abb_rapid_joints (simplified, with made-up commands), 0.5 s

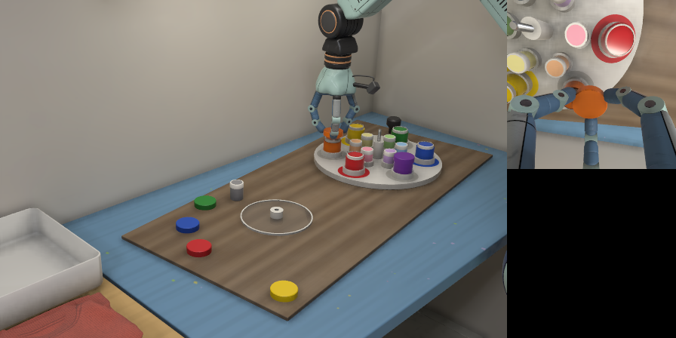R joints 11 32 90 3 49 -80, 517 -99 97, 0 1 -100, 39 92 1, 39, tips 0 -30 146, 23 13 146, -23 13 146. Torso joints 230. Base. Camera -228 1122 628, 57 -71 -41, -78 -63 1
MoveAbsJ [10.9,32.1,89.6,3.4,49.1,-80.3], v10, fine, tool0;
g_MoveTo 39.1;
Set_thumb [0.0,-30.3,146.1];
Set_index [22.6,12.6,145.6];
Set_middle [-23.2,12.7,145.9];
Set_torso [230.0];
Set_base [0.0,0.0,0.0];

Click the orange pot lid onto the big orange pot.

MoveAbsJ [12.8,34.5,85.2,3.4,50.8,-82.1], v60, fine, tool0;
g_MoveTo 24.2;
Set_thumb [0.0,-14.8,140.9];
Set_index [5.4,2.0,137.6];
Set_middle [-6.0,1.1,137.0];
